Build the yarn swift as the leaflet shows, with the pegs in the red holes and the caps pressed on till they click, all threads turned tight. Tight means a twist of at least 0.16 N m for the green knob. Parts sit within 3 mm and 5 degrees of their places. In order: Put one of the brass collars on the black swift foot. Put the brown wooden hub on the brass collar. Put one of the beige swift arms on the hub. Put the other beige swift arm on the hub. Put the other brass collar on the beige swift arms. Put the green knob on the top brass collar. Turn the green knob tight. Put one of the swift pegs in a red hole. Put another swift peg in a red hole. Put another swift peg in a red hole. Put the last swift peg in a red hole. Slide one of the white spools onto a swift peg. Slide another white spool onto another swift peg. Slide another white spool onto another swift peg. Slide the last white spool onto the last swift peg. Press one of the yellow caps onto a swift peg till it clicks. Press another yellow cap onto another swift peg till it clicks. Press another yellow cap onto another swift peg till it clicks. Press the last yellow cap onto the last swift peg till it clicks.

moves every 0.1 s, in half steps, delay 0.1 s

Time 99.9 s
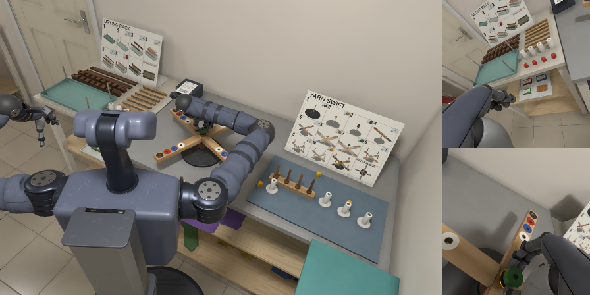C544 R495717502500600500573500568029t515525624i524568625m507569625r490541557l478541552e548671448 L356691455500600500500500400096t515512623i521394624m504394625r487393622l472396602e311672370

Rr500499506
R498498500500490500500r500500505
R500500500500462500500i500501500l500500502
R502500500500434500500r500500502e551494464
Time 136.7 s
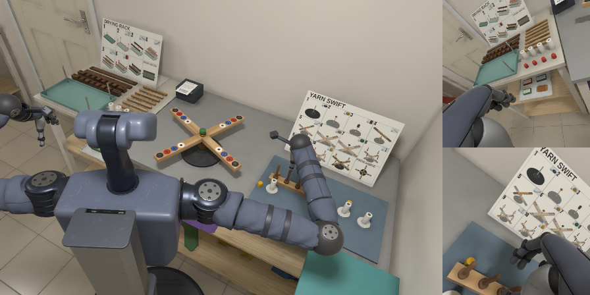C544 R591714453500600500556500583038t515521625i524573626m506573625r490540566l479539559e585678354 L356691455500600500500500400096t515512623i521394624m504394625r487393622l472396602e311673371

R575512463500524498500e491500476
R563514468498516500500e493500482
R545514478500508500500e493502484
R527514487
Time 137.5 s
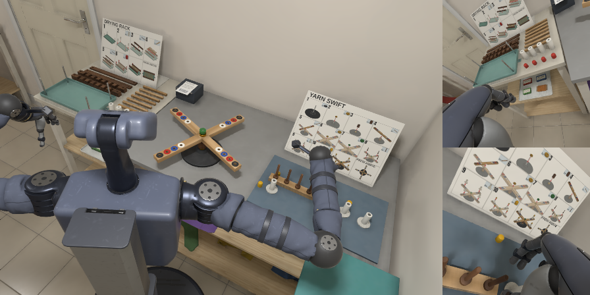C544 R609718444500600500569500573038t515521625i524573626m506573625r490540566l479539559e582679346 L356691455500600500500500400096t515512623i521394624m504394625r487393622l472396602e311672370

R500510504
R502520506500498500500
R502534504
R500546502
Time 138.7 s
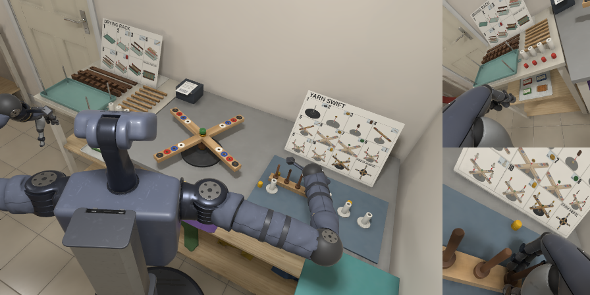C544 R609741445500600500568500573019t515529625i524561626m506565625r490540566l479539559e582679347 L356691455500600500500500400096t515512623i521394624m504394625r487393622l472396602e311672371

Rt500502500i500498499m500495500
Rt500499500m500494500
Rt500509497i499492497m500497498r500500499
Rt501518494i498489497m500494496r500500497l500500498
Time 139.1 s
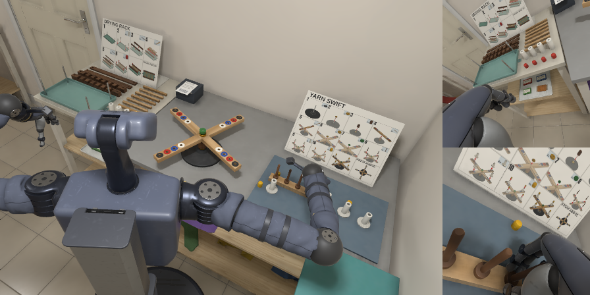C544 R609741445500600500568500573016t515529625i524559625m506560626r490540566l479539559e582679347 L356691455500600500500500400096t515512623i521394624m504394625r487393622l472396602e311672371

R500502500t502522493i498489497m500493496l501500497
Rt502517495i498492498m500494497r500500497
Rr500500497l501501497
Rt502519494i498491497m499492497r500500497
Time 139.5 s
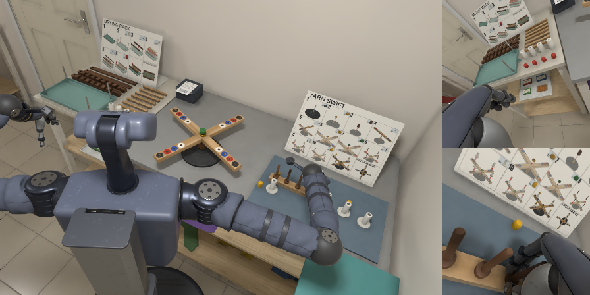C544 R609741445500600500568500573013t515531624i524557626m506561625r490540563l479539557e582679347 L356691455500600500500500400096t515512623i521394624m504394625r487393622l472396602e311672371

R500500500t503522492i497489496m499491496r500500497l500500498
R500488500r500500497l500500498
R502472500m500490496l500500498
R500452498r500501498l500501498
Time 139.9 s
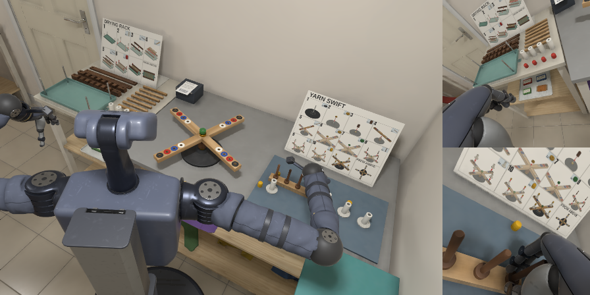C544 R609740445500600500568500573012t515532624i524557626m506561625r490540560l479540554e582679347 L356691455500600500500500400096t515512623i521394624m504394625r487393622l472396602e311672371

R500434498
R500416500e500502500
R496404504m499490495r500501499l500501499e502508504
R481406513498496500500
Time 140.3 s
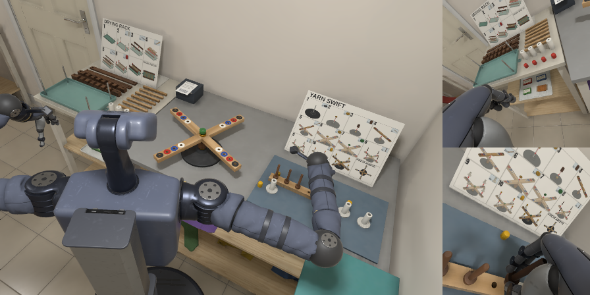C544 R609723445500600500568500573012t515532624i524557626m506561625r490541558l479541552e582678346 L356691455500600500500500400096t515512623i521394624m504394625r487393622l472396602e311672371

R463418525498494500500
R438448540500490500500r499501499
R420476553500488500500
R412494559500486500500
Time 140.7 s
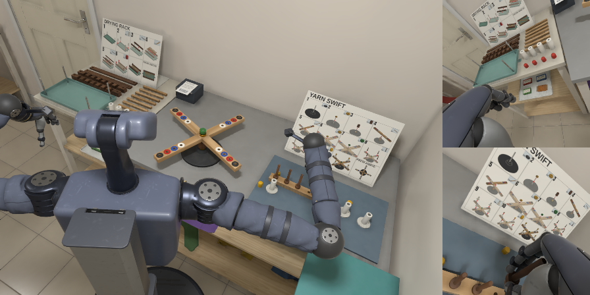C544 R599709451500600500564500577012t515532624i524557626m505561625r490542557l478541551e584678352 L356691455500600500500500400096t515512623i521394624m504394625r487393622l472396602e311672370

R410500561500484500500
R410504559500486502500
R410504559500486502500
R410502561500486500500
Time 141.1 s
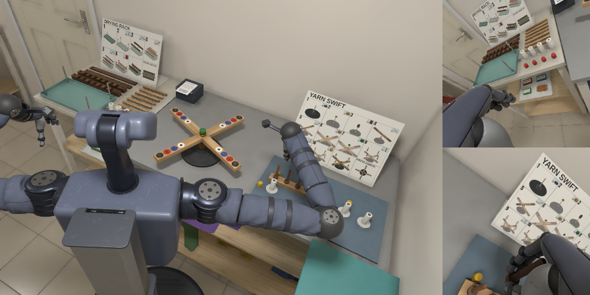C544 R580709464500600500555500583012t515532624i524557626m505561625r490542556l478541551e587676365 L356691455500600500500500400096t515512623i521394624m504394625r487393622l472396602e311672370

R408502561500484500500
R408502559500484502500
R410502559500486502500
R410502559500486500500
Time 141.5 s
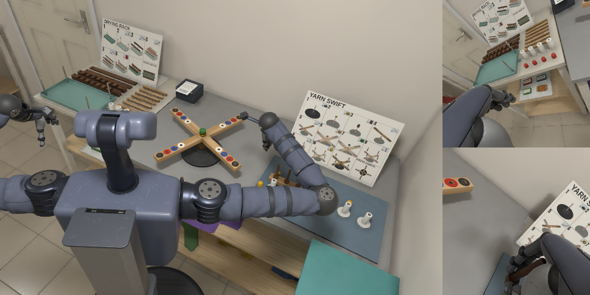C544 R562709475500600499547501589012t515532624i524557626m505561625r490542556l478541551e588675383 L356691455500600500500500400096t515512623i521394624m504394625r487393622l472396602e311672370

R410502559500486500500
R410502559500486500500e474494593 Le502500500
R410502559502486500500e469490591
R410500559502486500500 Le498506502
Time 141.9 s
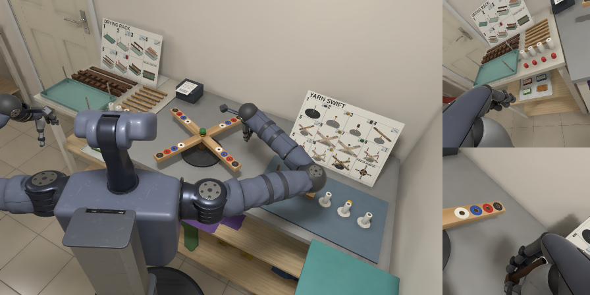C544 R542710488500600499537501593012t515532624i524557626m505561625r490542556l478541551e584675404 L356691455500600500500500400096t515512623i521394624m504394625r487393622l472396602e311672370

R408502559500486502500
R408502559500486502500
R410502559502486500500
R410502559502486500500
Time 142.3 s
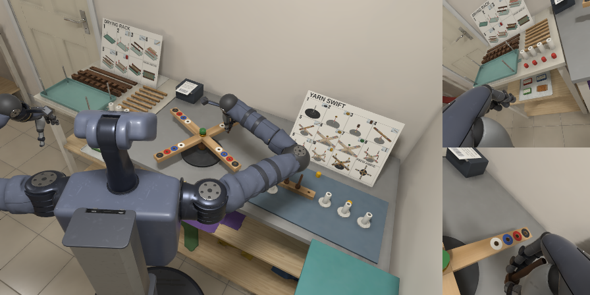C544 R522710501499600499527501596012t515532624i524557626m505561625r490542556l478541551e575674423 L356691455500600500500500400096t515512623i521394624m504394625r487393622l472396602e311673371

R410502559500484500500e437492572
R410502559500484500500
R410500559502486502500
R408502559502486502500
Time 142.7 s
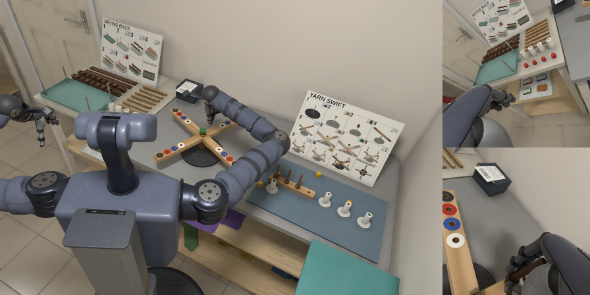C544 R500711516500600498514502599012t515532624i524557626m505561625r490542556l478541551e561673439 L356691455500600500500500400096t515512623i521394624m504394625r487393622l472396602e311674371

R410502559502486500500
R410502559502484500500
R412504559502482502500e418498543
R418508555502486502500e419496537 Le500494496
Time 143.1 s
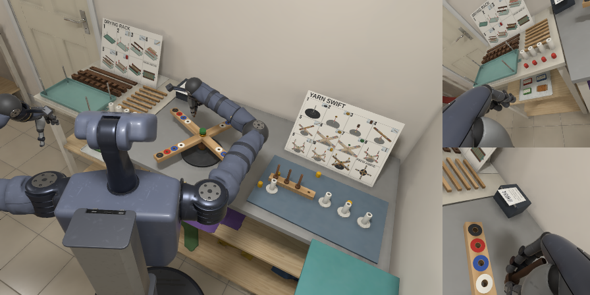C544 R480711528499600498503502600012t515532624i524557626m505561625r490542556l478541551e543674451 L356691455500600500500500400096t515512623i521394624m504394625r487393622l472396602e311673371

R428510545502490500500
R451514532502494500500
R471512521
R490510510
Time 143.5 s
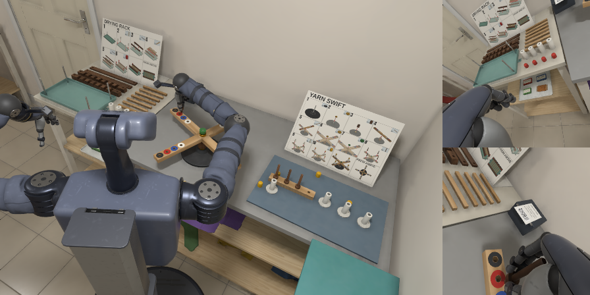C544 R466714537499600499496501600012t515532624i524557626m505561625r490542556l478541551e527674458 L356691455500600500500500400096t515512623i521394624m504394625r487393622l472396602e311673371

hold
hold
R500498500500500500500
hold
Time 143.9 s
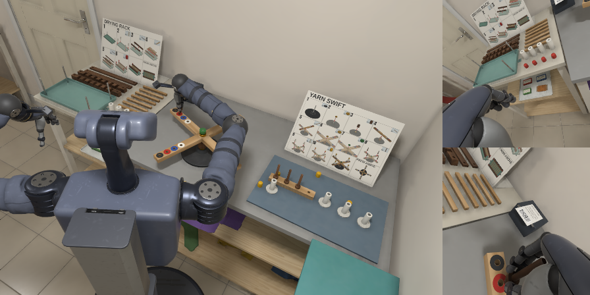C544 R465714538499600499496501600012t515532624i524557626m505561625r490542556l478541551e525675458 L356691455500600500500500400096t515512623i521394624m504394625r487393622l472396602e311673371

hold
R502500498
R500502496502500504500
R498504494504500508500
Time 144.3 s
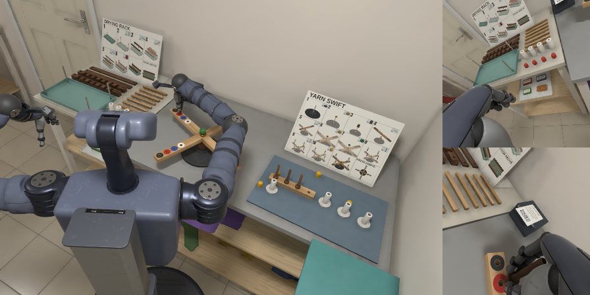C544 R465714538499600499496501600012t515532624i524557626m505561625r490542556l478541551e525674458 L356691455500600500500500400096t515512623i521394624m504394625r487393622l472396602e311673371

R496504492504500510500
R498506494504500510500
R500508498
R500508502
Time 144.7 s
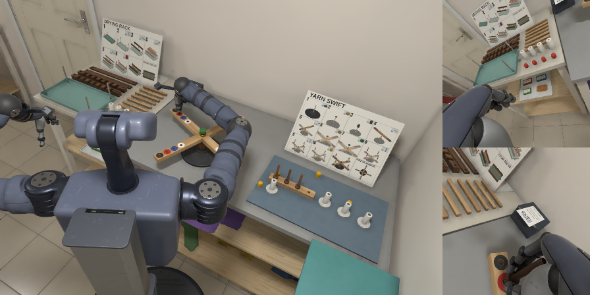C544 R464716537492600502496498600012t515532624i524557626m505561625r490542556l478541551e529677457 L356691455500600500500500400096t515512623i521394624m504394625r487393622l472396602e311673371

R500508502
R500510500
R500510500
R502510500
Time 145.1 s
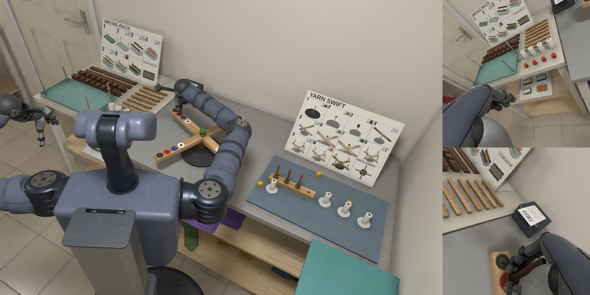C544 R464718537492600502496498600012t515532624i524557626m505561625r490542556l478541551e529678457 L356691455500600500500500400096t515512623i521394624m504394625r487393622l472396602e311673371

R500510500
R500510498
R500510498
R500508500
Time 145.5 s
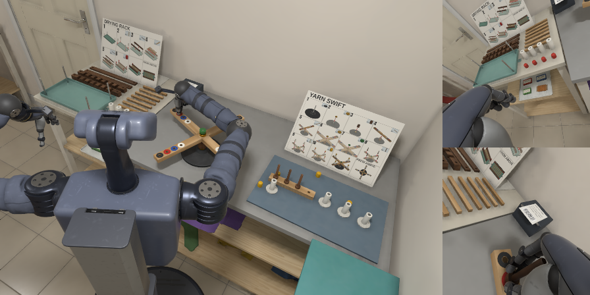C544 R464720537492600502496498600012t515532624i524557626m505561625r490542556l478541551e530679457 L356691455500600500500500400096t515512623i521394624m504394625r487393622l472396602e311673371

hold
R500502500
hold
hold
R502500500t503516495i498490496m500493496r500501499
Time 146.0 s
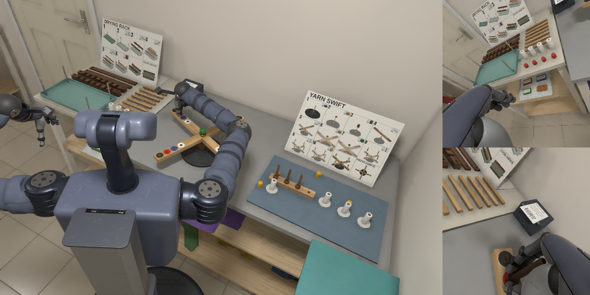C544 R464721537492600502496498600012t515532624i524557626m505561625r490542556l478541551e530680457 L356691455500600500500500400096t515512623i521394624m504394625r487393622l472396602e311673371

R502502500t501505499i499497499m500497499r500501500
Rt500499500i500501500m500501500r500499500
Rt500498500i500502500m500502500r500499500
Rt500497500i500503500m500503500
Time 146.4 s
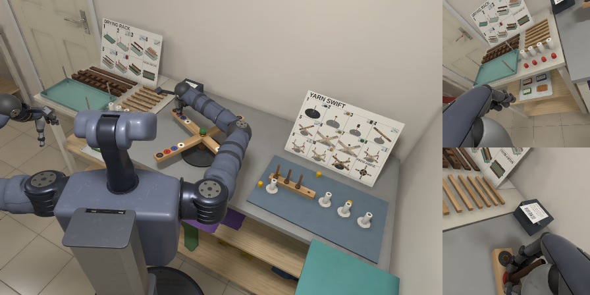C544 R464721537492600502496498600014t515531624i524558626m505562625r490542556l478541551e530680457 L356691455500600500500500400096t515512623i521394624m504394625r487393622l472396602e311673371

Rt500496500i500504500m500504500
Rt500489500i500514499m500510500r500499502l500500503
Rt500489500i500512499m501507500r500499506l500499503
Rt500490499i500508499r500499505l501498506
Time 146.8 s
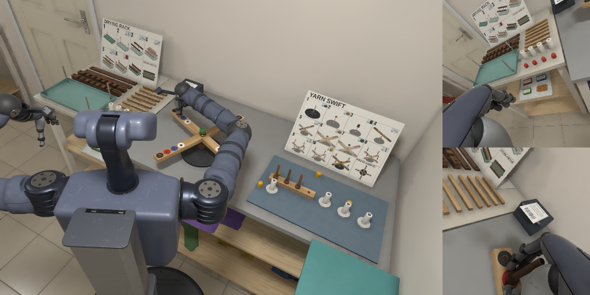C544 R464721537492600502496498600026t515526624i524565626m505568625r490541557l478541552e530680457 L356691455500600500500500400096t515512623i521394624m504394625r487393622l472396602e311673371

Ri500501500
Rt501497500r500500502l500500503
Rr500500502l500500502
R500498500t501500501r500500502
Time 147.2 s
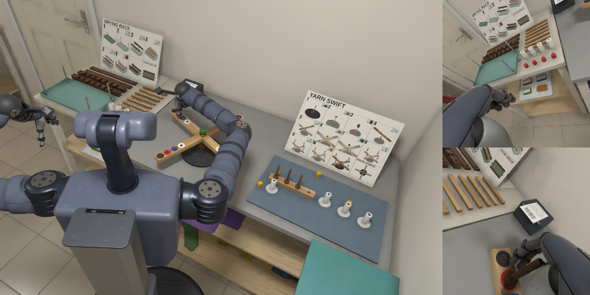C544 R464721537492600502496498600041t515516624i524572625m506572625r490540563l478540558e530680457 L356691455500600500500500400096t515512623i521394624m504394625r487393622l472396602e311673371

R500490500t500501501r500500502
R500476500t500502500r500500502l501500501
R500454500t500505500r500500502
R500434498l500500501e498462500
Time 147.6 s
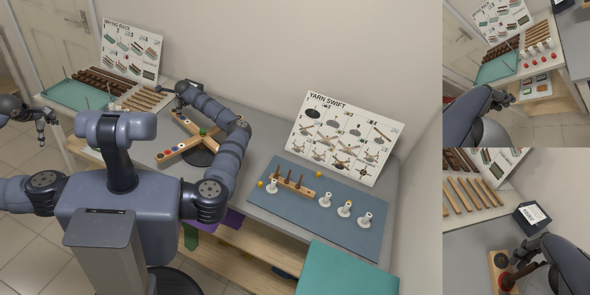C544 R465718537492600502496498600039t516517624i524572625m506572625r490540565l479539559e530679457 L356691455500600500500500400096t515512623i521394624m504394625r487393622l472396602e311673371

R504418494
R514412491t499500500i500502500m500502500
R537430477500504500500
R557456462500510500500i500501500
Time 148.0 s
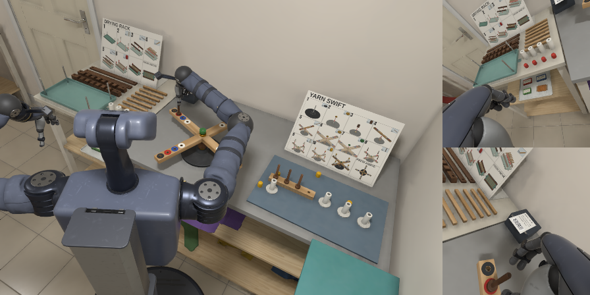C544 R467700535492600502496497600037t515521624i524573625m506573625r490540566l478539560e530671457 L356691455500600500500500400096t515512623i521394624m504394625r487393622l472396602e311672371

R576484451498512498500
R586502445498512498500e584498459
R588514443498512498500
R588516443498512498500
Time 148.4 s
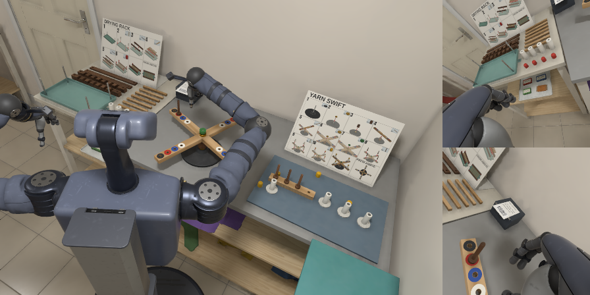C544 R483697525493600503505497600038t515520624i524573625m506574625r490540566l478539560e545668450 L356691455500600500500500400096t515512623i521394624m504394625r487393622l472396602e311672371

R588516443498512498500
R590516441496512498500
R590514441496512500500
R588514441498512500500e565506430
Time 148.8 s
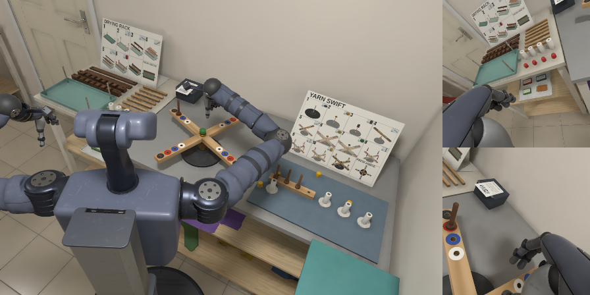C544 R503701512494600502514498599038t515520624i524573625m506574625r490540566l478539560e562671438 L356691455500600500500500400096t515512623i521394624m504394625r487393622l472396602e311672371

R588514443498514498500e561504426
R588514443498512498500e553508426
R588514443498512498500e549508422
R588514443498512498500
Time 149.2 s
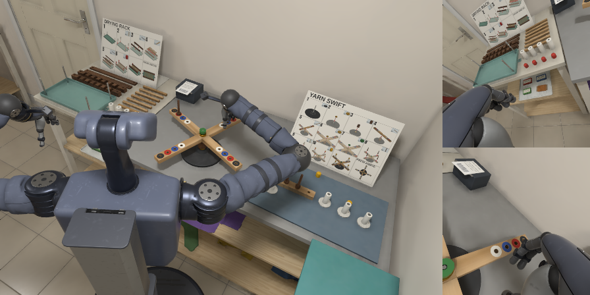C544 R522704500495600502524499597038t515520624i524573625m506574625r490540566l478539560e575673422 L356691455500600500500500400096t515512623i521394624m504394625r487393622l472396602e311673371

R588514441498512498500
R586514441498512498500
R586512443498512500500
R588512443496512500500
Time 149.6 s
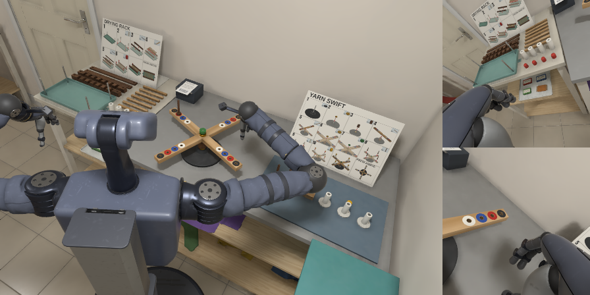C544 R541707487497600502533499594038t515520624i524573625m506574625r490540566l478539560e584675403 L356691455500600500500500400096t515512623i521394624m504394625r487393622l472396602e311673371

R588514443498512498500
R588514443498514498500
R588512443498514498500
R588512443498512498500
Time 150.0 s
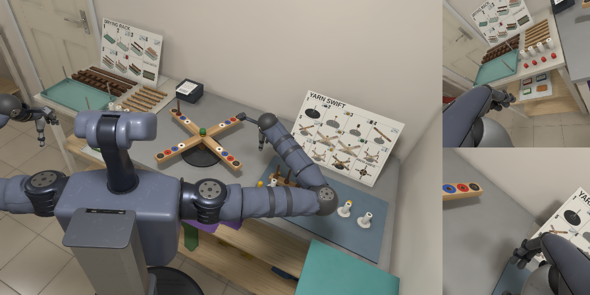C544 R561710475497600501542500591038t515520624i524573625m506574625r490540566l478539560e588676383 L356691455500600500500500400096t515512623i521394624m504394625r487393622l472396602e311673371

R588514443498512498500e497504418
R588514443498512498500e493506422
R586514443500514498500e489506428
R586516443500516498500e487504433
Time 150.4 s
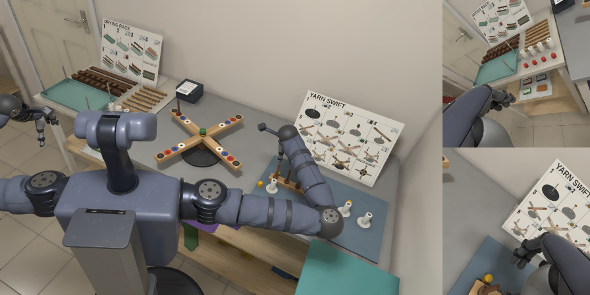C544 R580712462499600500550500587038t515520624i524573625m506574625r490540566l478539560e587676365 L356691455500600500500500400096t515512623i521394624m504394625r487393622l472396602e311673371

R578518449498514498500
R568520457498510498500
R547520470
R529516481
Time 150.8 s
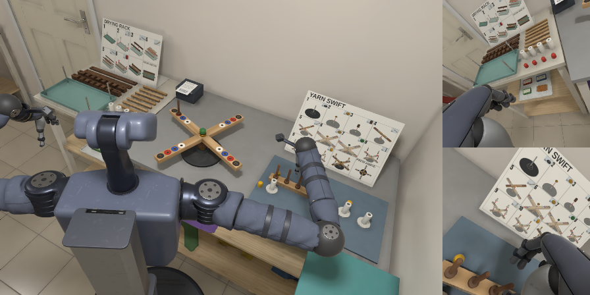C544 R596717452500600500558500582038t515520624i524573625m506574625r490540566l478539560e584677352 L356691455500600500500500400096t515512623i521394624m504394625r487393622l472396602e311673371

R512510492500500500500
R504504498
hold
hold
R500508500
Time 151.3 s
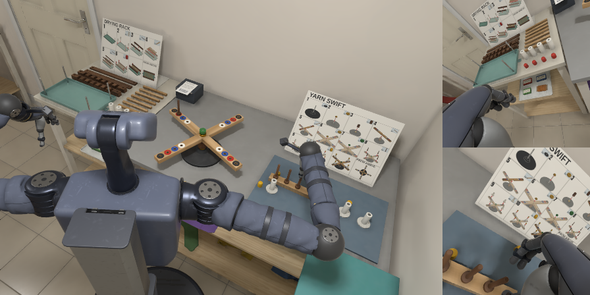C544 R599719450500600500558500582038t515520624i524573625m506574625r490540566l478539560e583677350 L356691455500600500500500400096t515512623i521394624m504394625r487393622l472396602e311673371

R498518500
R498534502
R500546500
R500556500
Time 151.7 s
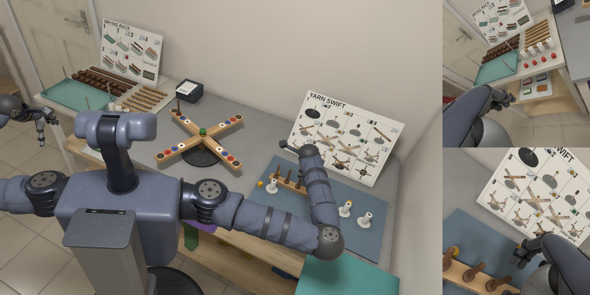C544 R598723450500600500558500582038t515520624i524573625m506574625r490540566l478539560e583676350 L356691455500600500500500400096t515512623i521394624m504394625r487393622l472396602e311673371

R500562500t500504500i500495500m500496500e502504502
R500558500t500505500e504508504
R500548500t500505500i500494500m500496500
R500532500t500504500i500494500m500496500
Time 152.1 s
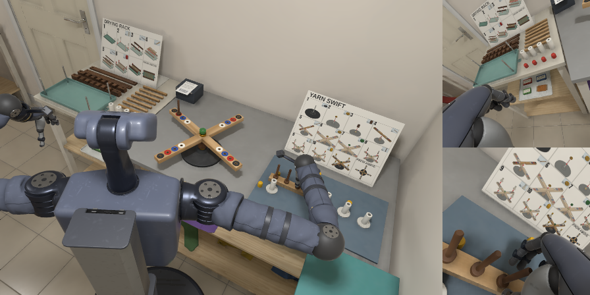C544 R598735450500600500558500582032t515523624i524569626m506571625r490540566l478539560e583677350 L356691455500600500500500400096t515512623i521394624m504394625r487393622l472396602e311673371

R500522500t500504500i500494500m500496500
R500510500t500504500i500494500m500496500
Rt500504500i500494500m500496500
Rt500504500i500494500m500495500
